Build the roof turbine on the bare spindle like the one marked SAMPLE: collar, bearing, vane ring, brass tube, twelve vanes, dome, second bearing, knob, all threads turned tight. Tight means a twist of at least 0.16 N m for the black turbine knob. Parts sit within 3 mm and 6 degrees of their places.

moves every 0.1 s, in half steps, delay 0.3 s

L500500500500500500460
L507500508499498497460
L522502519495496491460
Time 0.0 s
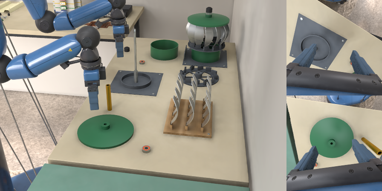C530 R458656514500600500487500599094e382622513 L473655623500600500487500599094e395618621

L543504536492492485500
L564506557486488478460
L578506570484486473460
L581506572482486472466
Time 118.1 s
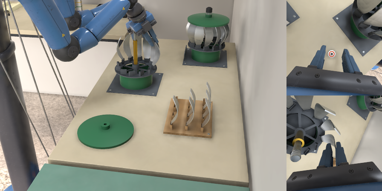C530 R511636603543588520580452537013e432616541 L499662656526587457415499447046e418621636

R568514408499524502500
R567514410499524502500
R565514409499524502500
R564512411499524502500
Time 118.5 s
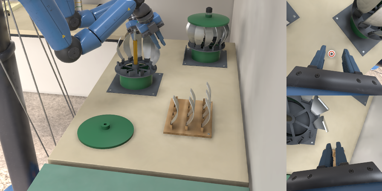C530 R521635588543589514585454526013e435616538 L499662656526586457415500447046e418621636

R564512411499524502500
R565512409500524500500
R565512409498524499500
R564514411498524499500
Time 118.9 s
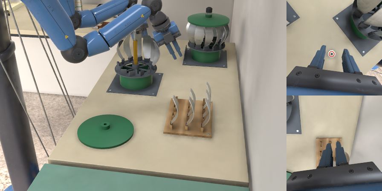C530 R536639568543590506589456510013e442614534 L499662656526587457415500447046e418621636

R562518416499524497500
R554520424499522497500
R533520454
R512520484500504500500
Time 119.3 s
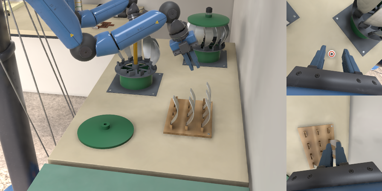C530 R551642548543590497590457493013e451611530 L499662656526587457415499447046e418621636

R501512498
hold
hold
hold
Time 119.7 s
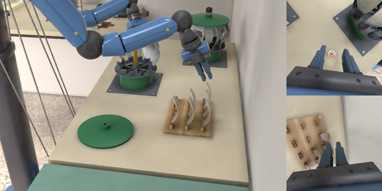C530 R559647537543590493589456484013e456608527 L499662656526587457415499447046e418621636

R499508502
R499518502
R502528501
R505532498
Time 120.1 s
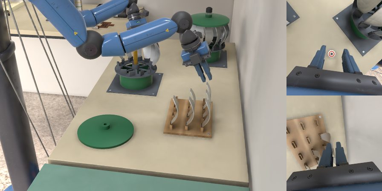C530 R559647537543590493588456484013e456608527 L499662656526587457415499447046e418621636

R508526497
R507516499
hold
hold
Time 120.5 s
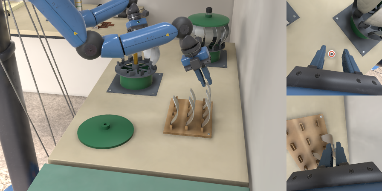C530 R560653537543590492588456484013e456608527 L499662656526587457415499447046e418621636

R500500500500500500487
hold
hold
hold
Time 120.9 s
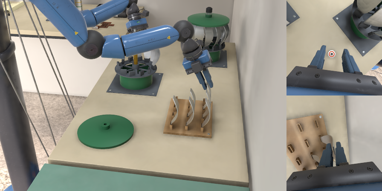C530 R561655537543590493588456484013e457608527 L499662656526587457415499447046e418621636

R498498499
R498490499
R500480500
R500460500
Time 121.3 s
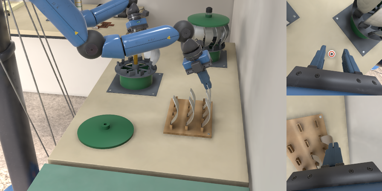C530 R561655537543590492588456484001e457607527 L499662656526587457415499447046e418621636

R495444506
R471448533
R447462561499498497500
R431470576499496497500
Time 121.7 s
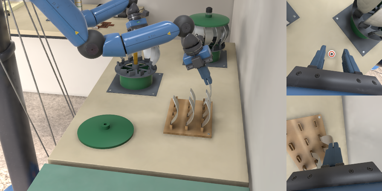C530 R561650537543590492588456484001e457607527 L499662656526587457415499447046e418621636

R427474580499496497500
R426476582501496498500
R428478581500496500500
R429478579500496500500
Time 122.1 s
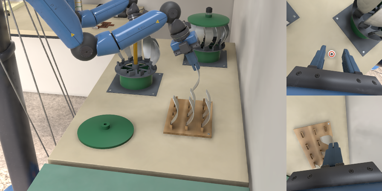C530 R548640551545589493588455486001e450611531 L499662656526587457415499447046e418621636

R429478579498496499500
R428476581499496497500
R428478581501496498500
R434486573500496500500
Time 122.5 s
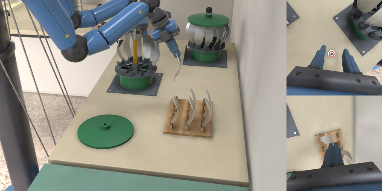C530 R532635568546589494588454489001e441614535 L499662656526587457415499447046e418621636

R442494561
R451502552
R461506541
R473506529
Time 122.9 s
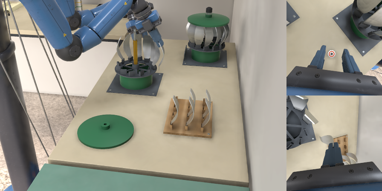C530 R516631584548588495587452492001e435615540 L499662656526587457415499447046e418621636

R483504516
R492502507
hold
hold
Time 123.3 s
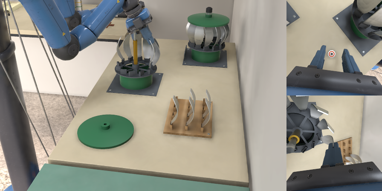C530 R509632592547588495588452492001e431616543 L499662656526587457415499447046e418621636

R502502501
R502506501
R500508500
R500510500
R500516500
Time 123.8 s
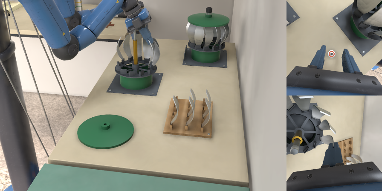C530 R508632593547588495588453492001e431616543 L499662656526587457415499447046e418621636

R500524500
R500522500
R500514500
hold
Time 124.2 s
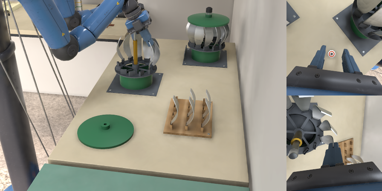C530 R508635593547588495588452492001e431616543 L499662656526587457415499447046e418621636

hold
hold
R501500503500494500500
R505500509500486500500
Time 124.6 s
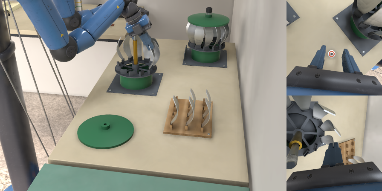C530 R508639593547588495588453492001e430616542 L499662656526587457415499447046e418621636

R508500515500476500500
R510500520500468500500
R511500523502464501500
R510500525502462501500
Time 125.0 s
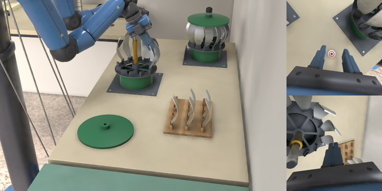C530 R509639594547588498588452496001e430617541 L499662656526587457415499447046e418621636

R508498526500462500500
R506498525500466500500
R504500520500474500500
R503500512500484500512
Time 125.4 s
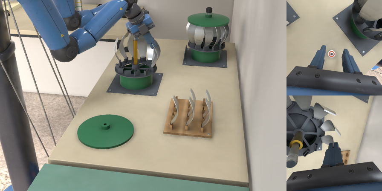C530 R511639599546588511586453519001e431616541 L499662656526587457415499447046e418621636

R500498504500492500500
R499498502
hold
hold
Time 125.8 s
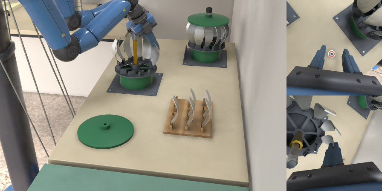C530 R512639603543588519580453536001e432616541 L499662656526587457415499447046e418621636

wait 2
R496494498
R494486495
R492476483500502500500
R496474467500506500500
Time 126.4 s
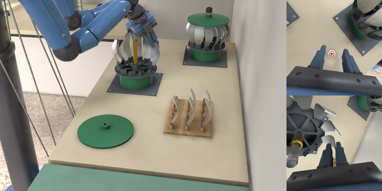C530 R512639604543588520580453537013e432616541 L499662656526587457415499447046e418621636

R512488437501514503500
R532504409500520504500
R542512396498522504500
R544514397499524502500
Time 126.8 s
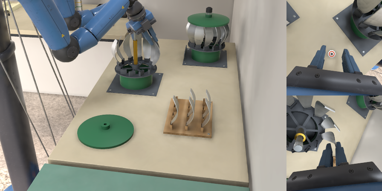C530 R511634600543588519581453536013e432616540 L499662656526587457415499447046e418621636

R542514396499524502500
R542514396499524502500
R542514398499524502500
R542512398499524502500
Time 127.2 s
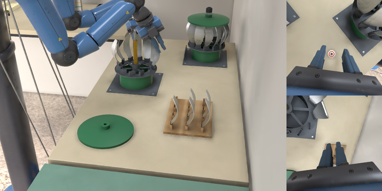C530 R518636581543589513586455524013e432618534 L499662656526587457415499447046e418621636

R542512396497524501500
R542512396498524499500
R542512398498522499500
R540512402498522499500
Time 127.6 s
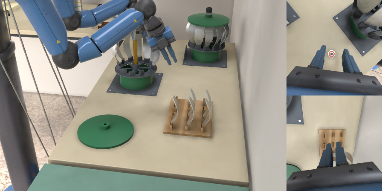C530 R530639556543590504590456505013e435618528 L499662656526586457415500447046e418621636

R532518418498520499500
R524522440498514499500
R513520468
R502514490501502498500
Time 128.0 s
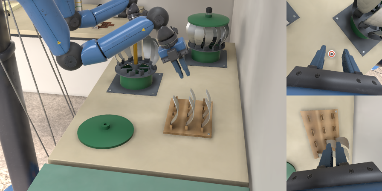C530 R539642533543590496590457490013e440616524 L499662656526587457415499447046e418621636

hold
R499502502
hold
hold
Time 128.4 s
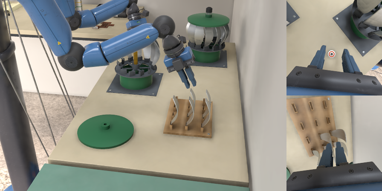C530 R543647525543590493588456484013e441616522 L499662656526587457415499447046e418621636

R497506501
R497516501
R503528499
R505532498
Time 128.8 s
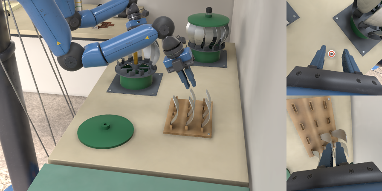C530 R543647525544590493588456484013e441616522 L499662656526587457415499447046e418621636

R508526497
R507518499
hold
hold
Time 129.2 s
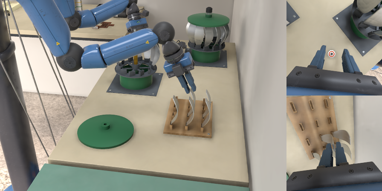C530 R543653525544590493588456484013e440616522 L499662656526587457415499447046e418621636

R500498500500500500487
hold
hold
hold
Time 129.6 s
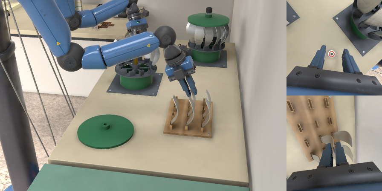C530 R544655525544590493588456484013e440616521 L499662656526587457415499447046e418621636

hold
hold
R500498500
R500490500
R500478500
